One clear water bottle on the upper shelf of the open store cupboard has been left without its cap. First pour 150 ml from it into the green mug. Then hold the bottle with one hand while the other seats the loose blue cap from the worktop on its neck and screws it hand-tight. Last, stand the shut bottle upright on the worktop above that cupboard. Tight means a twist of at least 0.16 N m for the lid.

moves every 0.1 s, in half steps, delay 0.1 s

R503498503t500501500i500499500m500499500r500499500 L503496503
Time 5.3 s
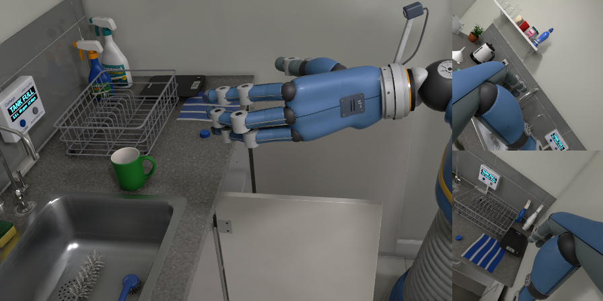C534 R521599638500600500402500519154t526483696i537667699m507668700r478668694e640525572 L502596443428514568569502572154t526517696i537333698m507332700r478331694e630628338

R502502499498502501500t500509502i500491501m500491500r500491500 L501496502498500501500
R503510497497506503500t500512502i500487501m500488500r500488500 L496498500496502502500
R502530488496514506500t500515501i500487500m500488500r500488500 L484500498492506506500
R502550480493522509500t500511500i500488500m500488500r500488500 L472502494486508508500
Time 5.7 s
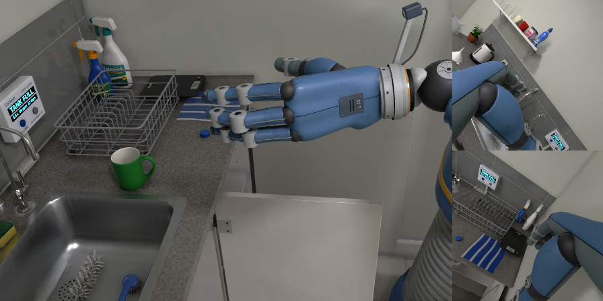C534 R520601637499600499403499522132t527496699i537653700m507656700r478656694e640525571 L501596443429514569570504571154t526517696i537333698m507332700r478331694e630629338

R502572469491530510500t500509499i500488500m500488500r500488500e510502466 L458504494479512513500e502494499
R500590459488536514500t500510500i500489500m500488500r500488500e521494478 L449506493476514514500
R500604452489540515500t500505500i500495500m500495500r500495500e526492485 L443506493472516516500
R498614449491540519500t500505500i500497500m500495500r500495500e520496485 L439506493470516517500
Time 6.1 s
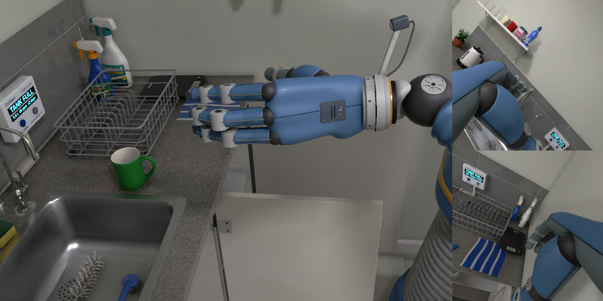C534 R519614630491599494409494541107t527508698i537639700m507642700r478642694e644524566 L493598442434518573575518564154t526517696i537333698m507332700r478331694e631629338

R498618444491540521500t500503500m500496500e507502480 L442506492472514516500
R499622440491536521500t500499500m500499500r500497500e492510475 L443508489472512516500
R499624440491534521500t500505500i500496500m500499500e479512487 L444508491472512516500
R499628440493530520500t500499500i500499500e468510518 L442508492472512516500
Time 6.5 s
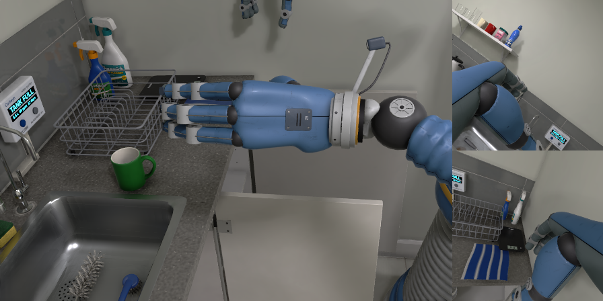C534 R517634620477597493422486560102t527510698i537637700m507639700r478639694e646524563 L483600441439525575578535552154t526517696i537333698m507332700r478331694e629625338

R500630444491528521500t500505500i500498500m500498500e460502571 L443508493472512516500
R501628445492524523500t499500500i500502500m500499500e446504614 L443506493474512515500
R502624447490522524500e424518634 L443504493474512515500
R501624445488518524500t500499500 L443504493472512516500e458454518
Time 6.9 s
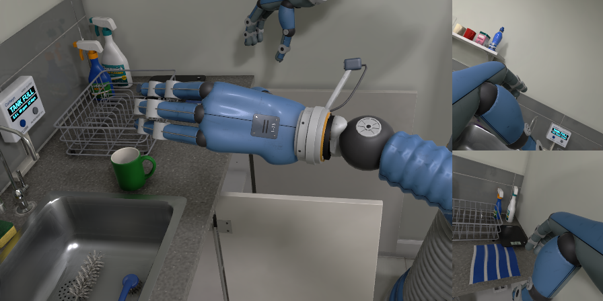C534 R516656611463593495435477573099t526513698i537637700m507638700r478639694e640524578 L473602440443532576578549538154t526517696i537333698m507332700r478331694e625618340

R498624442485516526500 L442504492472512516500e456460518
R497628441483514527500 L444506491472512516500
R497628441480512530500 L444504491472512516500
R498630442476512532500 L445502493472514516500
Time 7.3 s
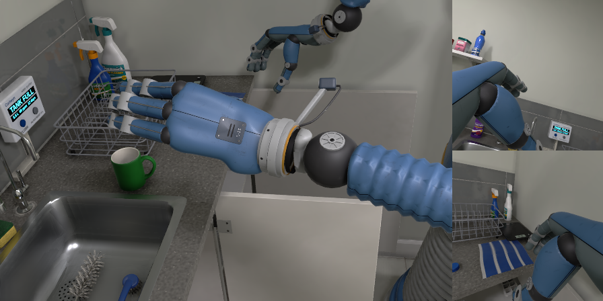C534 R515676601447585494447473580100t526512698i537638700m507638700r478639694e619536591 L462604438447539575576561522154t526517696i537333698m507332700r478331694e618611343

R499630446473510533500 L446502494472514516500
R498630449471510534500 L444502495472514516500
R496628450471510534500 L445504497472512516500
R497622451470508536500 L444504495472512516500
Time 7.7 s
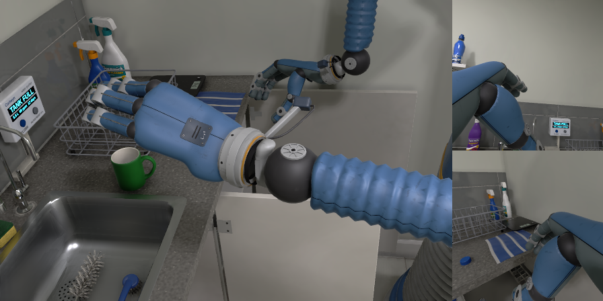C534 R513697591431571487458476587100t526512698i537638700m507638700r478639694e596559596 L453606437451547573571570503154t526517696i537333698m507332700r478331694e608608348

R498616453470508536500 L444504495472512516500
R499610457470508538500 L444502495472512516500
R500602459470510538500 L443502498472512516500
R501596461470510538500 L443504498472512516500
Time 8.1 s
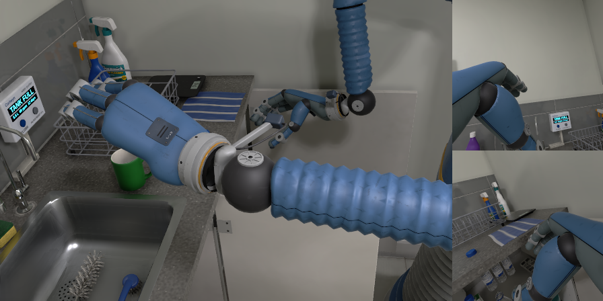C534 R511714583417552481467482593100t526512698i537638700m507638700r478639694e580590595 L443609436453554569564575485154t526517696i537333698m507332700r478331694e597605355

R502590462472510538500 L442504496472512516500
R501584465473508539500 L442506496472512516500
R502578469475510539500 L443504498473512518500
R502572469476510540500 L443504498472514516500
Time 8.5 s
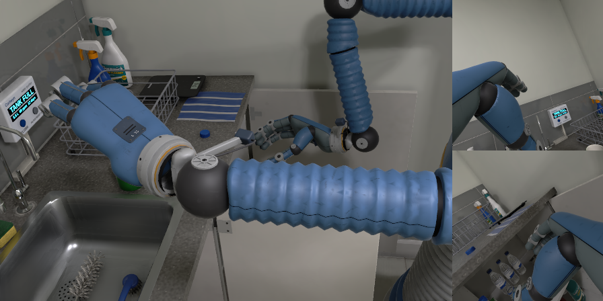C534 R510729576405526480477491597100t526512698i537638700m507638700r478639694e574620592 L431611434453561564553577465154t526517696i537333698m507332700r478331694e585602365

R502564473477510538500e504648468 L445504499474512515500
R501556476480508534500e511634469 L452502498476510514500
R501542482484508528500 L461502501480508510500
R504528488489506520500 L475500502484506509500
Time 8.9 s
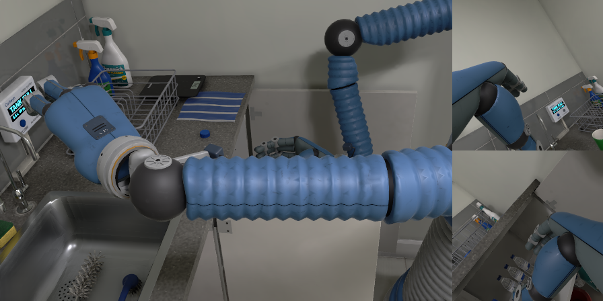C534 R510737572402506483483497599100t526512698i537638700m507638700r478639694e575644587 L423612433453566559545575452154t526517696i537333698m507332700r478331694e572602378

R504516494492504512500 L486498504
R501506497
hold
hold
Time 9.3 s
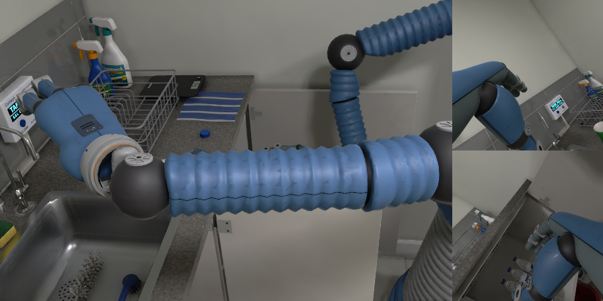C534 R510739572401499485485500599100t526512698i537638700m507638700r478639694e577650586 L421613433453567557543574448154t526517696i537333698m507332700r478331694e569602384

L505496502
hold
hold
hold
hold
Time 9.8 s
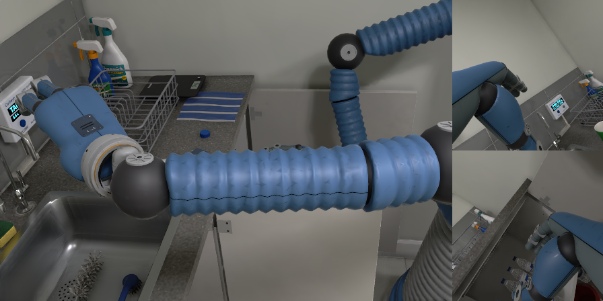C534 R510739572401500485485500599100t526512698i537638700m507638700r478639694e576649586 L421613433453567557543574449154t526517696i537333698m507332700r478331694e569602383

R503494501
hold
R503494503
hold
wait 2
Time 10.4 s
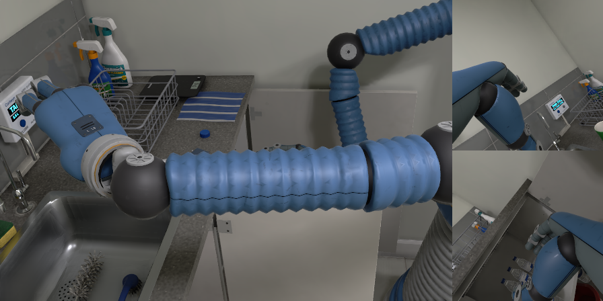C534 R510738572401500485485500599100t526512698i537638700m507638700r478639694e576649586 L421613433453567557543574449154t526517696i537333698m507332700r478331694e569602383

hold
R503504501e500510496 L506502504e480516526
R503516501e500522496 L506514504e480528526
R503532501e500538496 L506532504e480544526
R502548499e501554497 L505548502e481558523
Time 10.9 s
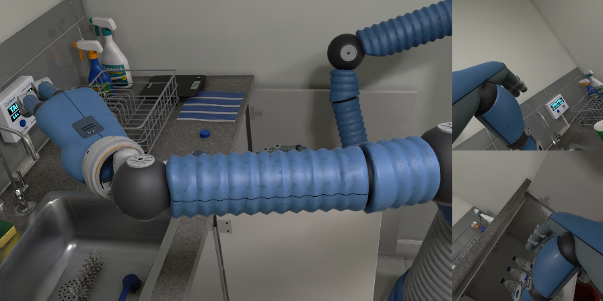C534 R510742572401500485485500599100t526512698i537638700m507638700r478639694e576651586 L421616433453567557543574449154t526517696i537333698m507332700r478331694e569604383

R502558499e503564497 L505558502e482566520
R502558499e503564497 L507556501e482566520
R503552501e501560497 L508550503e482566520
R503550503e500556500 L508548503e481564523
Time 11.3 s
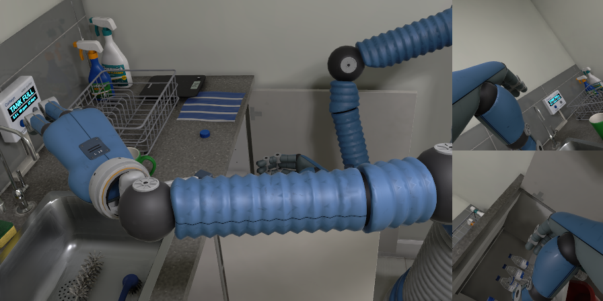C534 R510751572401500485485500599100t526512698i537638700m507638700r478639694e577661586 L421625433453567557543574449154t526517696i537333698m507332700r478331694e569613383

R503550503e500554500 L506546504e480566526
R503552501e499556498 L505550502e480566526
R503554501e501560497 L505552502e480568524
R502552499e501558497 L505552502e481566523
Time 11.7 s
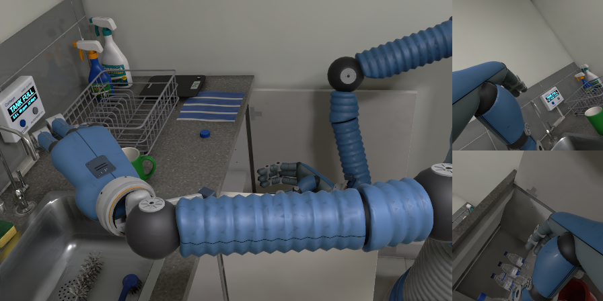C534 R510760572401500485485500599100t526512698i537638700m507638700r478639694e577670586 L421634433453567557543574449154t526517696i537333698m507332700r478331694e569622383

R503550501e502556499 L505550502e481564523
R503546501e499552498 L505544502e481560523
R503544501e499550498 L505544502e481560523
R501544502e499550498 L506542504e481558523
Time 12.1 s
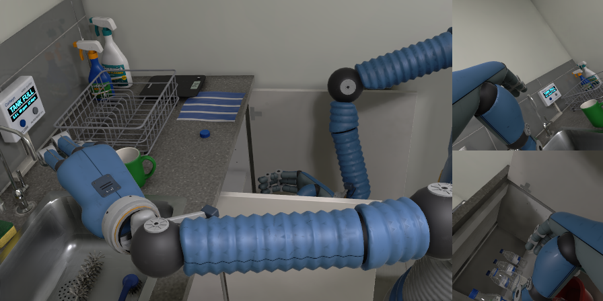C534 R510769572401500485485500599100t526512698i537638700m507638700r478639694e577678586 L421644433453567557543574449154t526517696i537333698m507332700r478331694e569630383

R501542502e499548498 L506542504e481558523
R501538502e498544501 L506536504e482554525
R503524501e498532501 L505522502e481546527
hold
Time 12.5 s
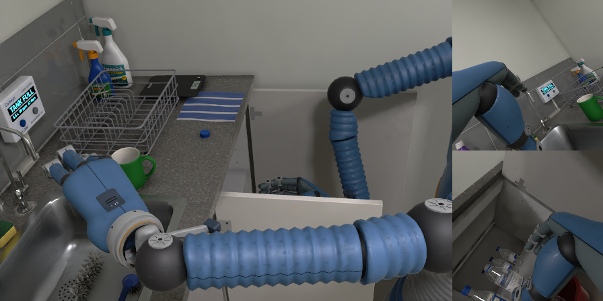C534 R510775572401500485485500599100t526512698i537638700m507638700r478639694e577685586 L421650433453567557543574449154t526517696i537333698m507332700r478331694e569638383

hold
hold
hold
hold
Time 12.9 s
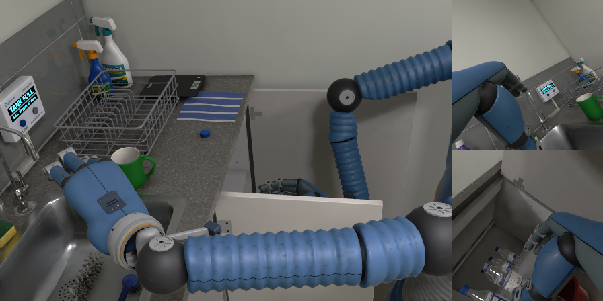C534 R510775572401500485485500599100t526512698i537638700m507638700r478639694e576686586 L421650433453567557543574449154t526517696i537333698m507332700r478331694e569638384

hold
R489500500
R475502502
R446506501
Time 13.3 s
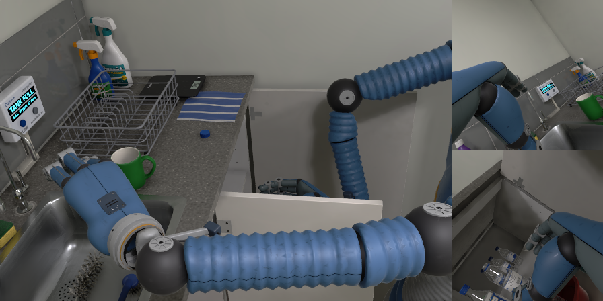C534 R508776572401500485485500599100t526512698i537638700m507638700r478639694e576686586 L421650433453567557543574449154t526517696i537333698m507332700r478331694e568638384

R423512502
R406514503
R406514503
R424512504 L508496503
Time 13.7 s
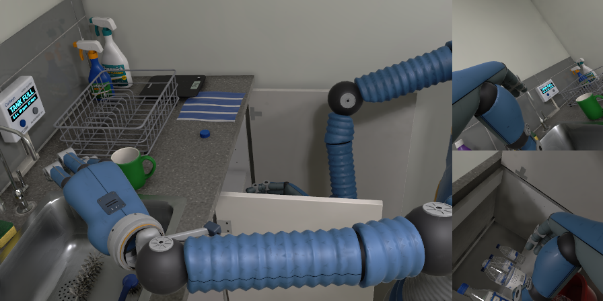C534 R494778572401498485485500599100t526512698i537638700m507638700r478639694e577689585 L420650433453567557543574449154t526517696i537333698m507332700r478331694e569638384

R445506503
R471502503
hold
hold
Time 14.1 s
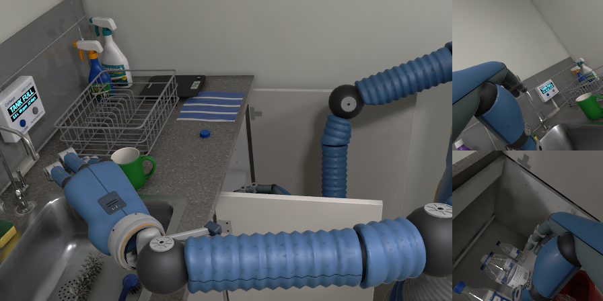C534 R487780572401499485485500599100t526512698i537638700m507638700r478639694e578690585 L421650433453567557543574449154t526517696i537333698m507332700r478331694e569638383

hold
hold
R494498500t500503500i500496500m500496500r500496500
R484498498t500504500i500495500m500495500r500495500
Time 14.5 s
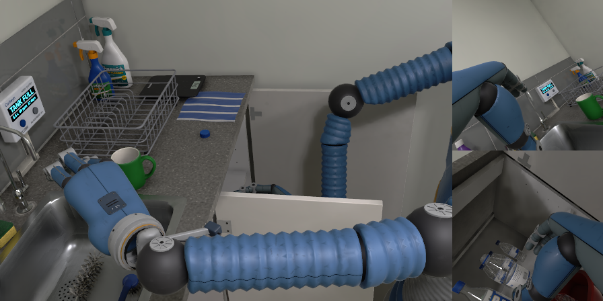C534 R487780572401500485485500599099t526513698i537637700m507637700r478638694e577690585 L421650433453567557543574449154t526517696i537333698m507332700r478331694e569638383

R466496497t500504500i500495500m500495500r500495500
R450496495t500504500i500495500m500495500r500495500
R433496495t500504500i500495500m500495500r500495500
R423496493t500504500i500495500m500495500r500495500
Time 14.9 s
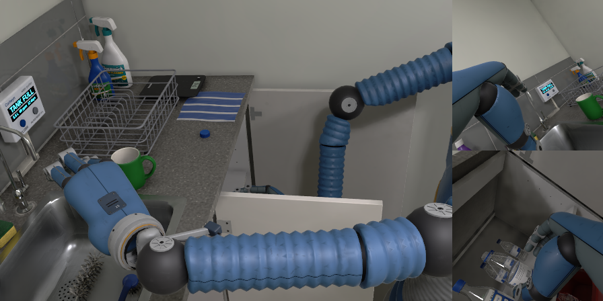C534 R479780571401499485485500599086t527518698i537630700m507630700r478631694e578692584 L421650433453567557543574449154t526517696i537333698m507332700r478331694e569638383

R423496493499498498500t500504500i500495500m500495500r500495500
R432496494t500504500i500495500m500495500r500495500
R448496496t500504500i500495500m500495500r500495500
R466496497t500504500i500495500m500495500r500495500
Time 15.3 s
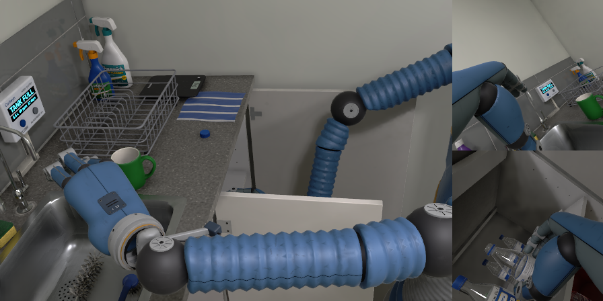C534 R467780570401499484484500599075t527523698i537624700m507624700r478624694e579696581 L421650433453567557543574449154t526517696i537333698m507332700r478331694e569638383

R482496499t500504500i500495500m500495500r500495500
R494496500t500504500i500495500m500495500r500495500
Rt500505500i500495500m500495500r500495500
Rt500505500i500495500m499500500r500495500
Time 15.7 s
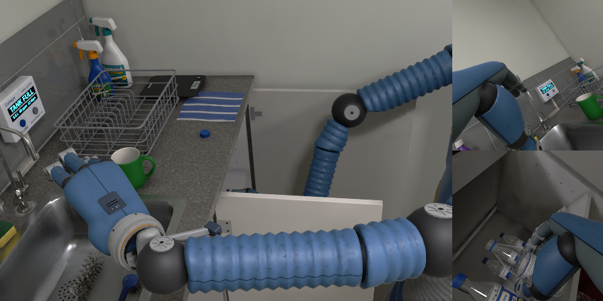C534 R464780570401500484484500599062t527529698i537617700m507617700r478617694e579696581 L421650433453567557543574449154t526517696i537333698m507332700r478331694e569638383

Rt500505500i500495500m500501500r500495500
Rt500501500i501500500m500499500r500499500
Rt500507499i500497499m500496499r500499500 Lm500502500
Rt500513498i500494499m500495499r500498499 Li497500500m500523499r500513502
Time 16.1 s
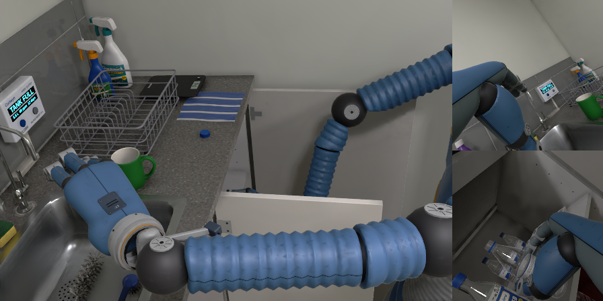C534 R464780570401500484484500599060t527530698i537615700m507616699r478616694e579696581 L421650433453567557543574449154t526517696i537333698m507333700r478331694e569638383

Rt501517497i500492499m500496499 Li493500499m500564480r500559493
Rm500496499 Li491500499m502584444r502597452
Rt500516497i500490498m500494499 Lm504564428r503579421
Li497500500m503527448r503535433
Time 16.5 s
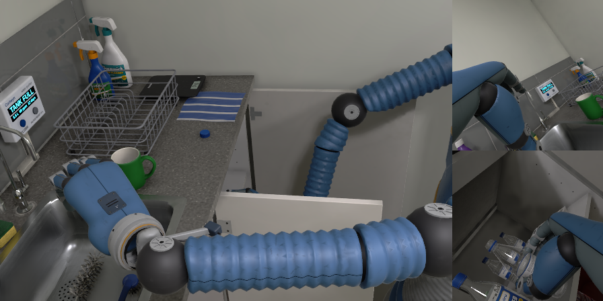C534 R464780570401500484484500599056t527532698i537614700m507615699r478615693e579696581 L421650433453567557543574449114t527518696i528333697m509424643r480431644e569638383

Lr502504465
Lm500501493r501500487
Lr500500494
R504492500 Lt500492502i499507502
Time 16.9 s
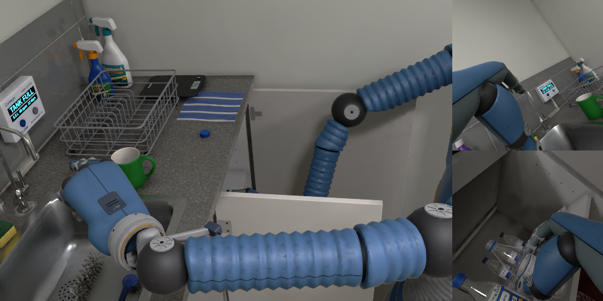C534 R464780570401500484484500599056t527532698i537614699m507614699r478615693e579696581 L421650433453567557543574449110t527518696i527334698m510430620r482436608e569638383

R506486500 Lt500488502i499512502
R518474497 Lt500489501i500512501
R532462493 Lt500489500i500506499
R557452487500498500500 Lt500490500i500503498
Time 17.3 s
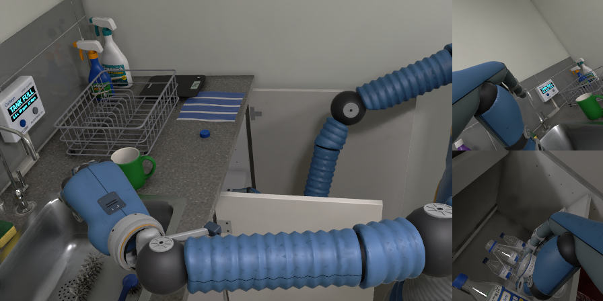C534 R467777569401501484484500599056t526532698i537614699m507614699r478615693e578692582 L421650433453567557543574449085t527501698i527350700m510430620r482436607e569638383

R583448481502496499500e484440498 Lt500489500i500508499
R606446473503494501500 Lt500489500i500511500
R621448469501492502500 Lt500490500i500511500
R628448464502492504500 Lt500490500i500512500
